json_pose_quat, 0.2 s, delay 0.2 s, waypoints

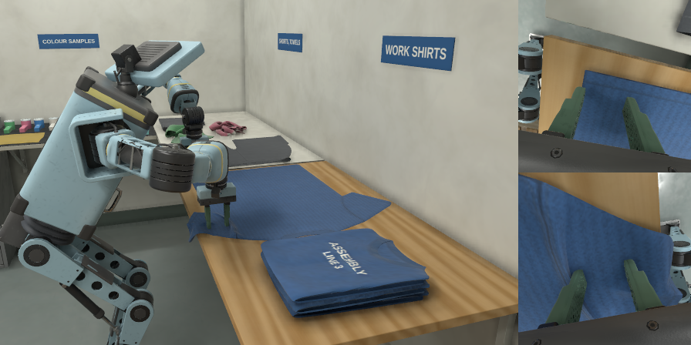R 367 -292 15, 0 1 -100, -100 -2 0, 45. L 386 228 48, 0 -1 -100, 100 1 0, 45. Base. Camera 119 -1558 588, 28 91 -30, 96 -29 -1
{"right": {"position": [0.367, -0.292, 0.015], "rotation": [0.004, -0.713, 0.701, 0.001], "gripper": 0.045}, "left": {"position": [0.386, 0.228, 0.048], "rotation": [0.003, 0.702, 0.712, -0.004], "gripper": 0.045}, "base": [0.000, 0.000, 0.000]}

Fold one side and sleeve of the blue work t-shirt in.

{"right": {"position": [0.387, -0.292, 0.014], "rotation": [0.005, -0.713, 0.701, 0.000]}, "left": {"position": [0.386, 0.229, 0.049]}}
